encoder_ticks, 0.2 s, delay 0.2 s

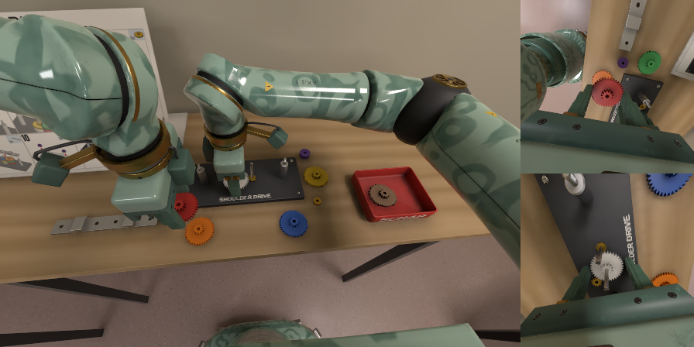R joints 95 9 -84 98 -139 118 139, 458 26 25, 0 0 -100, -100 0 0, 63. L joints 130 34 -103 135 132 -92 34, 363 110 100, 1 0 -100, 100 1 1, 52. Torso joints 201. Base. Camera 201 -6 402, 57 -5 -82, -9 -100 0
3133,2147,1092,3164,470,3391,3625,63,3524,2437,872,3579,3554,1006,2436,52,201,0,0,2048

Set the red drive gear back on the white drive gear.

3168,2145,1109,3165,493,3417,3615,63,3524,2437,872,3579,3554,1006,2436,43,201,0,0,2048
